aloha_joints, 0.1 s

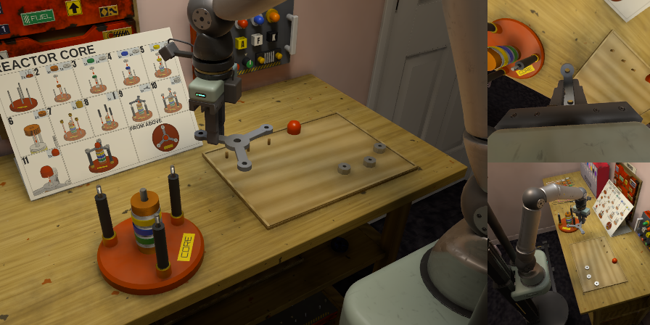R joints -17 18 19 104 -7 59 -3, 445 252 1023, 0 0 -100, 65 -76 0, 16. Torso joints 500. Base. Camera -211 582 1479, 70 -42 -58, -51 -86 1
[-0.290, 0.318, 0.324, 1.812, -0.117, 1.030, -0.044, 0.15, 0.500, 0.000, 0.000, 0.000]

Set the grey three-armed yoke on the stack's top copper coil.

[-0.368, 0.354, 0.365, 1.731, -0.141, 1.083, -0.033, 0.00, 0.500, 0.000, 0.000, 0.000]
